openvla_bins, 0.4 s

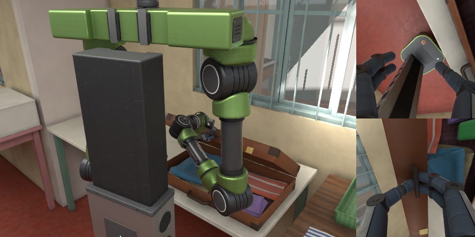R 147 68 1342, 48 43 77, -45 87 -21, 2, tips 0 -9 142, 12 11 145, -12 11 145. L -124 216 1407, -14 95 28, 97 8 22, 69, tips 0 44 145, 12 -43 147, -12 -42 146. Base. Camera 1699, -2 -92 -39

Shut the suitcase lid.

118 153 125 136 130 120 0 128 127 129 128 128 128 128 128 128 128 128 128 128 128 128 140 128 128 128 128 128 128 128 128 128 128 128 128
